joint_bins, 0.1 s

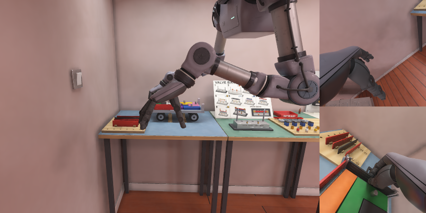R joints -11 38 88 40 -37 -4, 432 -504 106, 8 0 -100, 100 2 8, 0, tips 15 40 124, 21 55 125, 5 54 125, -12 43 56, -28 40 50. L joints -22 7 134 1 -76 0, 340 301 222, -1 9 -100, -100 4 2, 96, tips 15 12 123, 26 -105 124, 5 -106 125, -16 -106 122, -40 -102 103. Torso joints 649. Base. Camera 326 843 415, 5 -97 -24, -100 -5 0

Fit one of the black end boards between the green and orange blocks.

128 128 128 128 128 128 2 128 126 128 128 129 128 128 129 128 128 128 128 128 128 128 128 128 128 128 128 128 255 128 128 128 128 128 128 128 128 128 128 128 128 128 128 128 128 128 128 128
